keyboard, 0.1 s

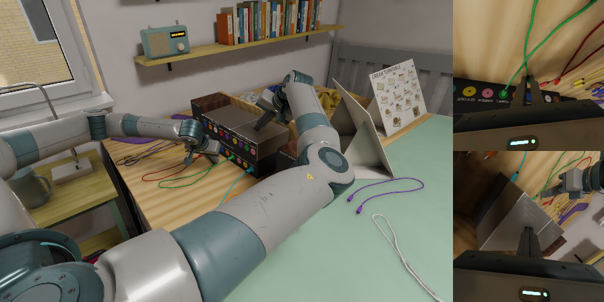R 90 417 834, -39 75 53, -81 -56 19, 0. L -89 576 857, 20 82 54, -93 0 36, 10. Base. Camera 595, -3 53 85, 100 7 0

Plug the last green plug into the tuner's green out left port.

R> z7 L> x10
